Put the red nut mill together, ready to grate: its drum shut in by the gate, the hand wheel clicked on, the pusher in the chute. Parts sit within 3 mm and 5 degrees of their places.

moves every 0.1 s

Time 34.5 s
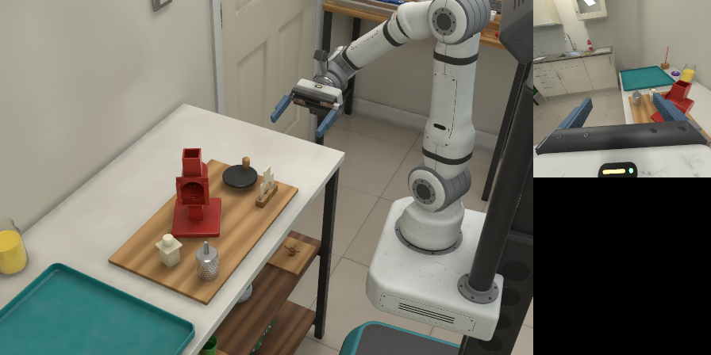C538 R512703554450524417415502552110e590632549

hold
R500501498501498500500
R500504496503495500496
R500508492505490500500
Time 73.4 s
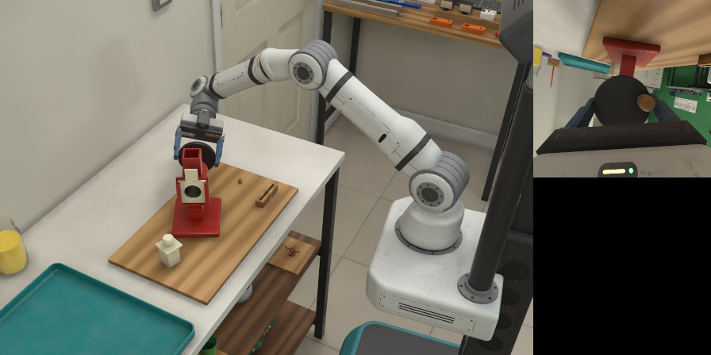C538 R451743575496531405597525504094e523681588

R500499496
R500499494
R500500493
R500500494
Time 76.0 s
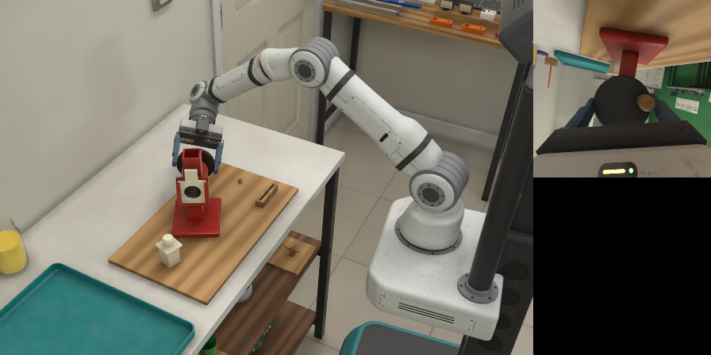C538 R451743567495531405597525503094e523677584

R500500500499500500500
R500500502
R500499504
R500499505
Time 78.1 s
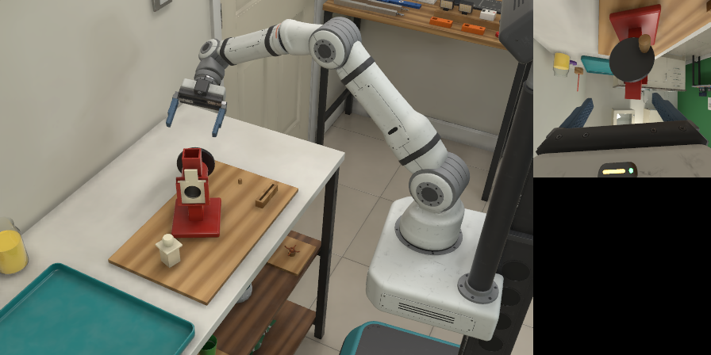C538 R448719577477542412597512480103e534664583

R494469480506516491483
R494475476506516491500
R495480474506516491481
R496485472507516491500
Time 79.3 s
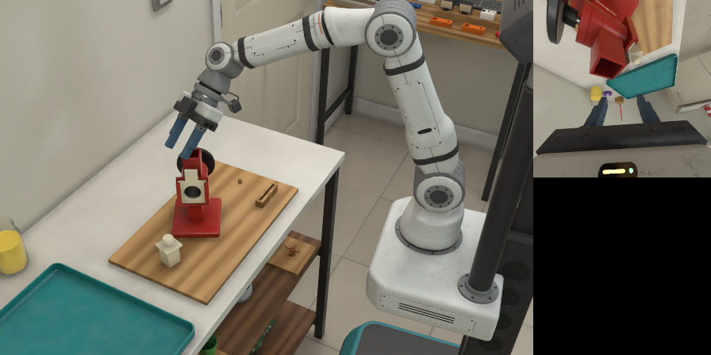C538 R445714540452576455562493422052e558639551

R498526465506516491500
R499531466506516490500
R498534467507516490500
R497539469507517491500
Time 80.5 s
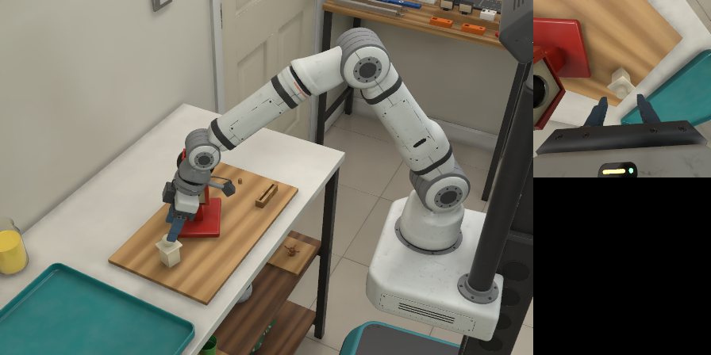C538 R442749516464593493517500401052e542648533

hold
hold
R497510500500500500496
R495519500500500499490
R494522500
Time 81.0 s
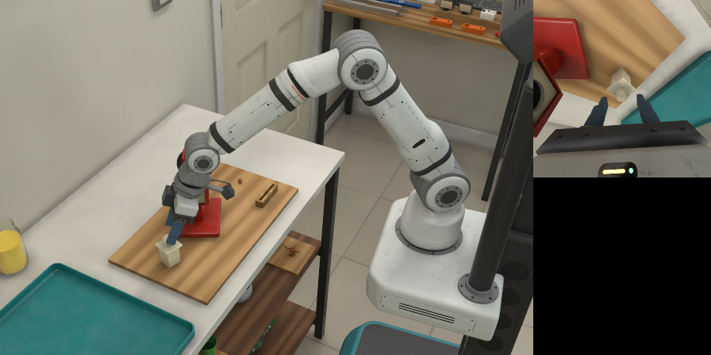C538 R441753516464593493517499401047e540650533

R494516499500501500460
R497509499500501501460
R499504499500500500466
hold
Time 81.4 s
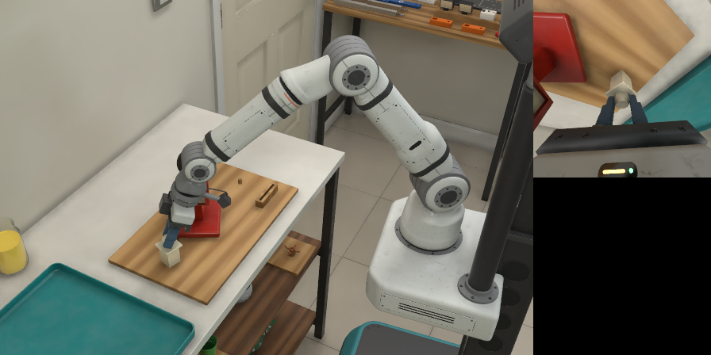C538 R439757516464593494516500401026e537652532

hold
R501492500500501500500
R501480501500502500500
R501463503500504500500
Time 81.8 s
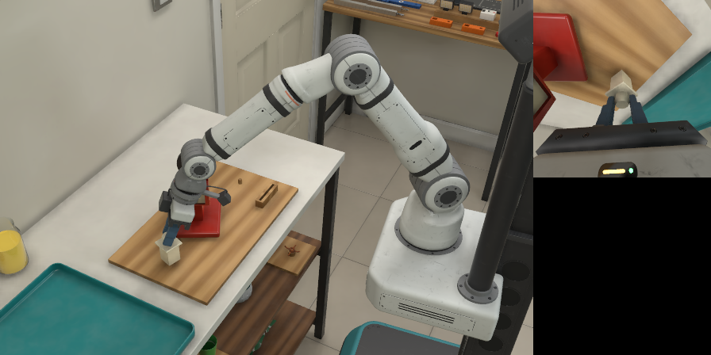C538 R440754516464593494515499401026e538650533

R501453505500507500500
R502448508500509500500
R503447511500510500500
R504447514501511500500
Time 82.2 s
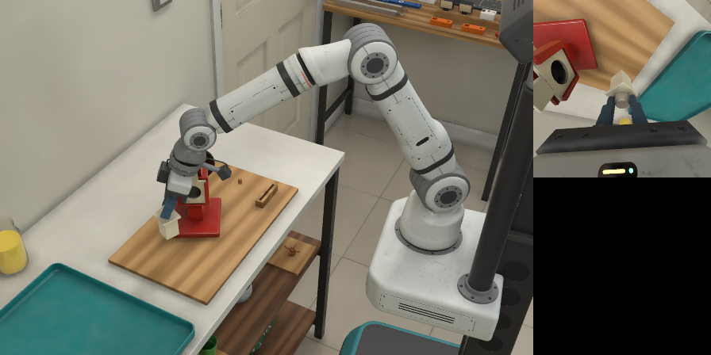C538 R440734519464593498504499400026e547645534

R505448517500512500500
R506450520500513500500
R508452524500513500500
R510454528501514500500
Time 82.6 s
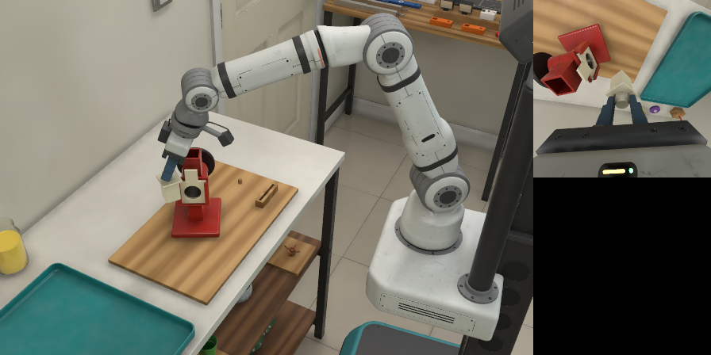C538 R443713527464593505486499401026e554641537

R511458532500515500500
R512465536500516500500
R513474537500516500500
R513484535501515500500
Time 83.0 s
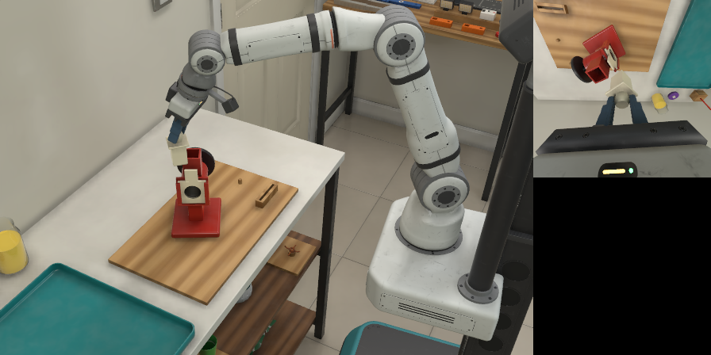C538 R447699541466593512465499406026e559639540

R512493533501513500500
R510503527500511500500
R507510521500510499500
R504512512500507499500
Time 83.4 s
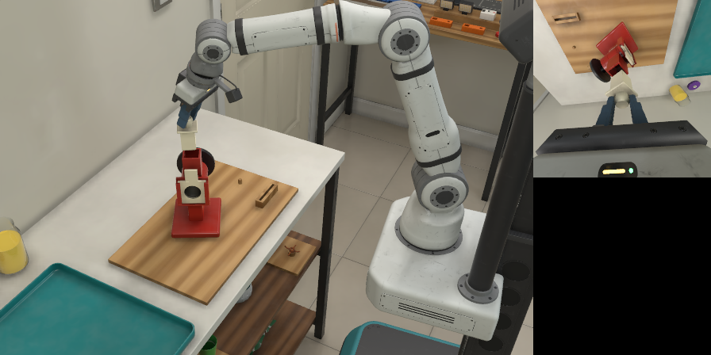C538 R451699552468593518450500414026e562638542

R502512506500505500500
R501508502
R501504500
hold
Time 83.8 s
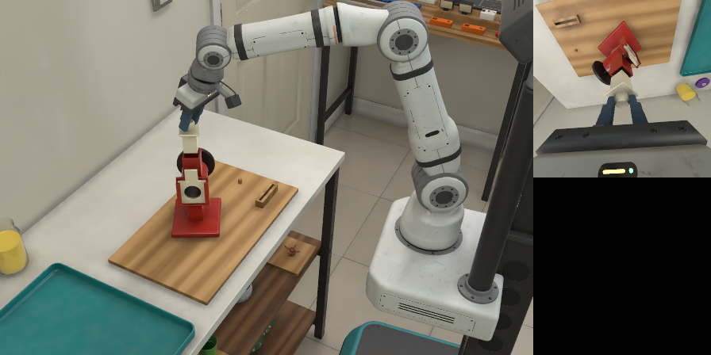C538 R451702554469593519446500416026e561638542

hold
hold
R500501499
R500502498500501500500
R501504498
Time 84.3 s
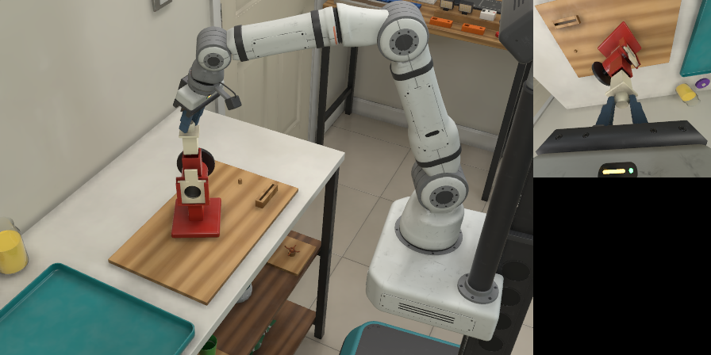C538 R451703553469593519446500416026e561638542

R501504499
R500505500
R500506501
R500511500
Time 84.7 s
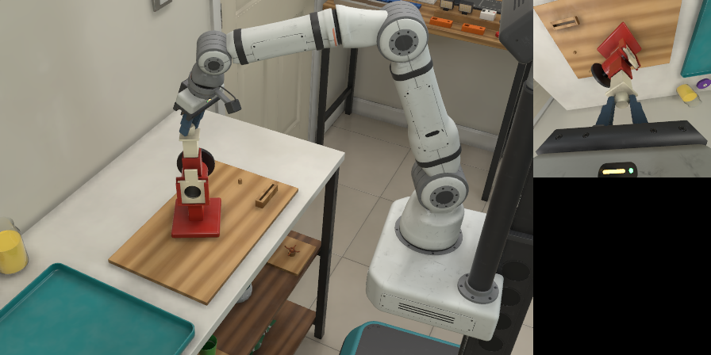C538 R452705553469593519445500416026e561638542

R500516500
R500520500
R500521500
R501518500
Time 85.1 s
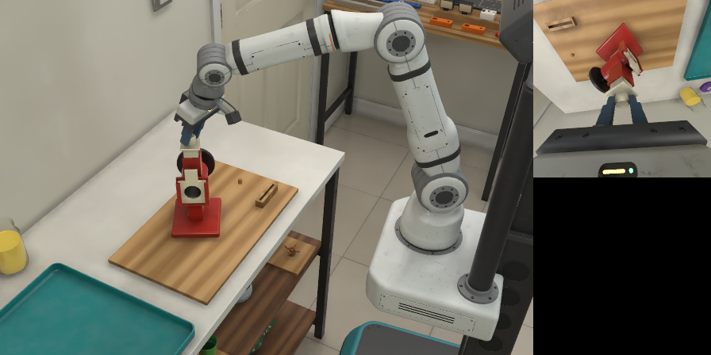C538 R451713553470593520445500416026e560638542

R501514500
R500510500
R500507500
hold
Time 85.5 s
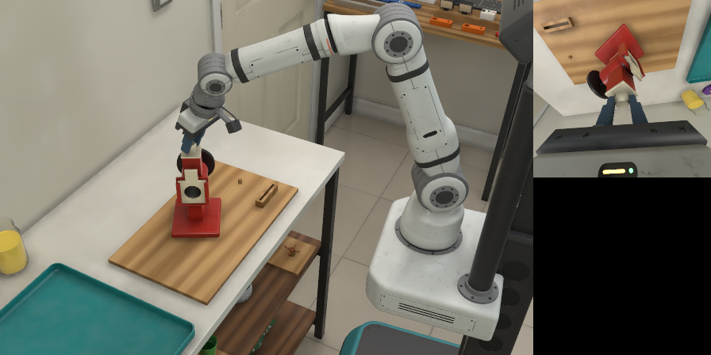C538 R451717553469593520445500416026e559639542

hold
R500501500
hold
R500501500500500500516
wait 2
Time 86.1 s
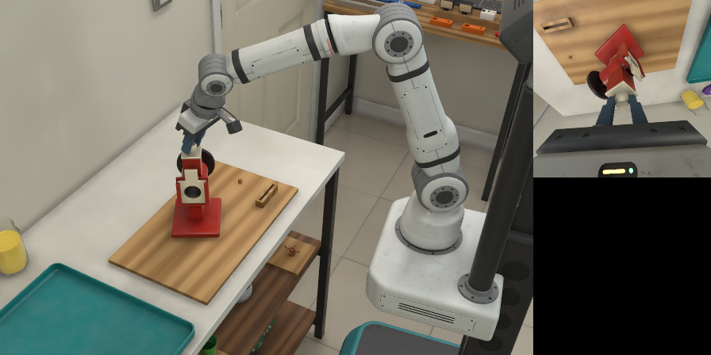C538 R452718553469593520445500416030e559639542

hold
hold
hold
R500498500
R503491498
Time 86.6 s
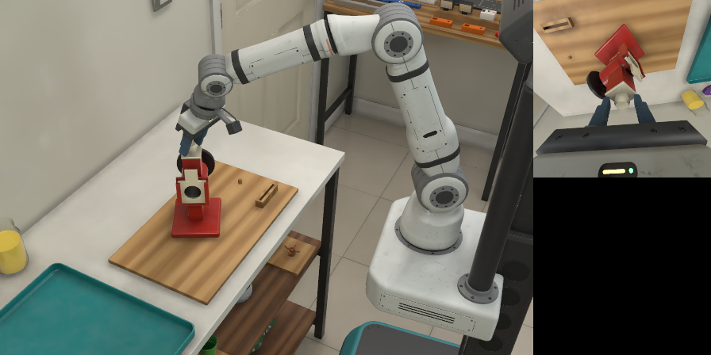C538 R452718553469593520445500416042e559639542

R506482496
R510471493
R512463492
R513460491
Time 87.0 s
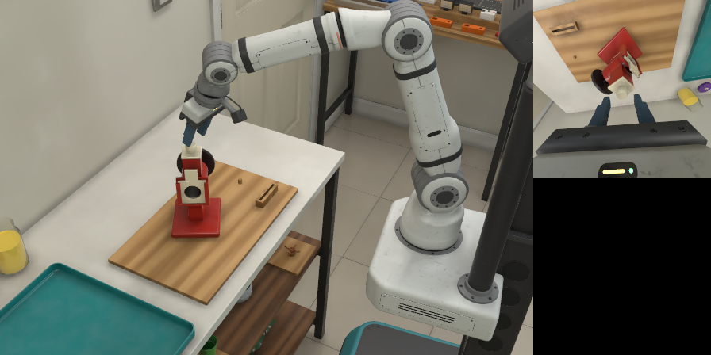C538 R455707551469593520445499416042e564637542

R513463492
R510473494
R506483496
R502491498
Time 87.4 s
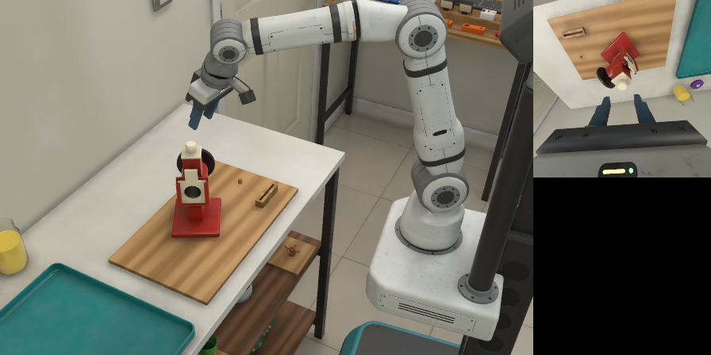C538 R459696548469593519445499416042e570635541

R501496499
hold
R500500500
hold
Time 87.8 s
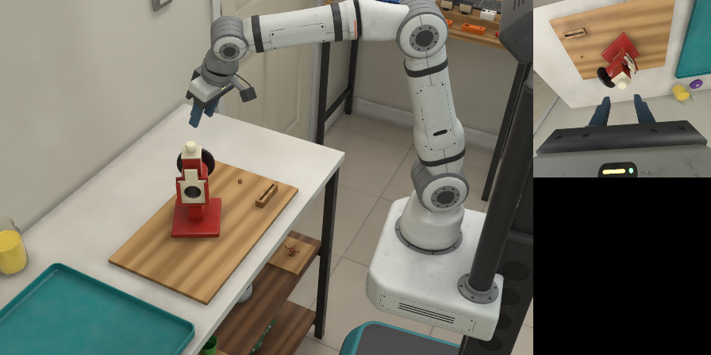C538 R460695548469593519445499416042e570635541

hold
hold
hold
hold
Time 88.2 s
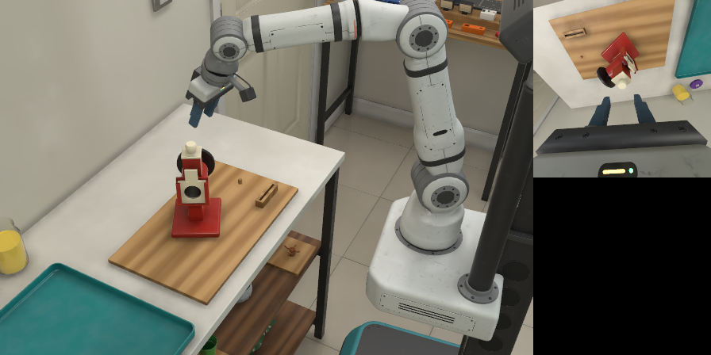C538 R459695548469593519445499416042e570635541

hold
hold
hold
hold
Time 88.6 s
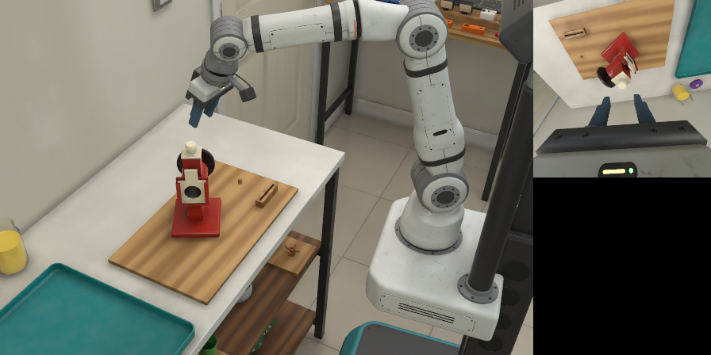C538 R459695548469593519445499416042e570635541

done
